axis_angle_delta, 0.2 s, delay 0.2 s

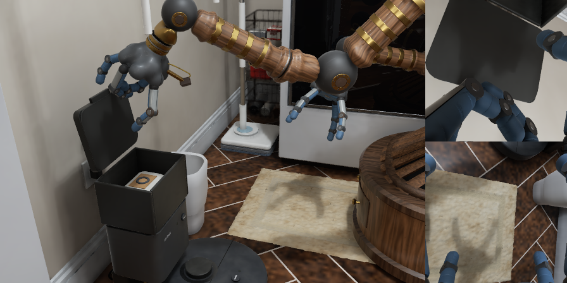R 455 26 380, 27 52 -81, 84 -54 -6, 195, tips 0 -110 179, 109 0 179, 0 109 179, -109 0 179. L 870 518 606, 61 10 -78, -76 35 -55, 147, tips 0 82 179, -26 0 110, 0 -84 179, 15 0 140. Camera 239 1444 1013, 34 -83 -44, -93 -36 -4

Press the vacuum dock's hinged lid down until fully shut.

right position: 0.0 0.0 0.0; rotation: 0.57 -0.82 -0.08 0.1
left position: 2.3 0.1 -4.7; rotation: 0.38 -0.66 0.65 0.7; gripper: 14.8; thumb: 0.0 0.0 0.0; index: 0.0 0.0 0.3; middle: 0.0 0.0 0.0; ring: 0.6 0.0 -0.9
